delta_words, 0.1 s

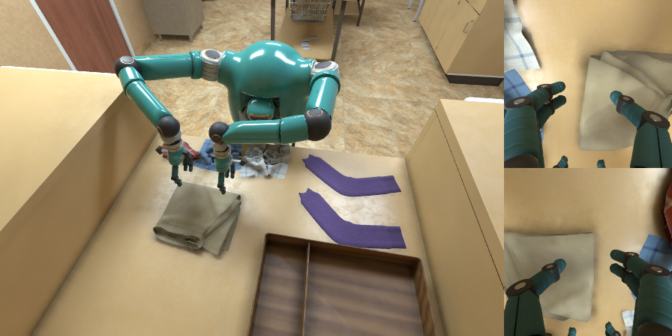R -309 802 644, -2 100 -10, 22 10 97, 65, tips 0 -42 146, 12 40 146, -12 41 147. L -136 802 603, -2 99 -11, -21 -11 -97, 66, tips 0 42 146, 12 -41 147, -12 -41 147. Base. Camera 878, -4 77 64, 100 5 0

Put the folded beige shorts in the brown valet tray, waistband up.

R left 1 down 4 near 4 open 1t500500500m500500500 L left 1 down 4 near 7 tipaway 0 open 1t500500500i500500500m500500500 B500500500
